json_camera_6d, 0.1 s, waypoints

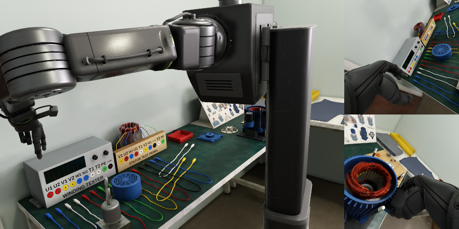R 534 -14 1530, 7 95 31, 66 -28 70, 44, tips 15 11 105, 19 68 105, 5 67 105, -9 36 47, -18 35 42. L -374 104 795, 8 95 29, 34 25 -91, 44, tips 13 -11 105, 20 -68 105, 5 -68 105, -8 -34 55, -18 -33 50. Base. Camera 627, -8 -95 -29
{"right": {"position": [0.534, -0.014, 1.530], "rotation": [-0.745, -0.158, 0.648, 0.663, -0.277, 0.695], "gripper": 0.044, "thumb": [0.015, 0.011, 0.105], "index": [0.019, 0.068, 0.105], "middle": [0.005, 0.067, 0.105], "ring": [-0.009, 0.036, 0.047], "little": [-0.018, 0.035, 0.042]}, "left": {"position": [-0.374, 0.104, 0.795], "rotation": [0.939, -0.167, 0.302, 0.336, 0.249, -0.908], "gripper": 0.044, "thumb": [0.013, -0.011, 0.105], "index": [0.020, -0.068, 0.105], "middle": [0.005, -0.068, 0.105], "ring": [-0.008, -0.034, 0.055], "little": [-0.018, -0.033, 0.050]}, "base": [0.000, 0.000, 0.000]}

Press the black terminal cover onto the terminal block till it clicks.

{"right": {"position": [0.536, 0.002, 1.535], "rotation": [-0.745, -0.158, 0.648, 0.664, -0.277, 0.695], "gripper": 0.030, "thumb": [0.018, 0.052, 0.090], "index": [0.018, 0.044, 0.100], "middle": [0.005, 0.048, 0.099], "ring": [-0.009, 0.036, 0.047], "little": [-0.018, 0.034, 0.043]}, "left": {"position": [-0.374, 0.103, 0.796], "rotation": [0.939, -0.169, 0.299, 0.335, 0.253, -0.908], "gripper": 0.044, "thumb": [0.013, -0.011, 0.105], "index": [0.020, -0.068, 0.105], "middle": [0.006, -0.068, 0.105], "ring": [-0.008, -0.034, 0.055], "little": [-0.018, -0.034, 0.048]}, "base": [0.000, 0.000, 0.000]}
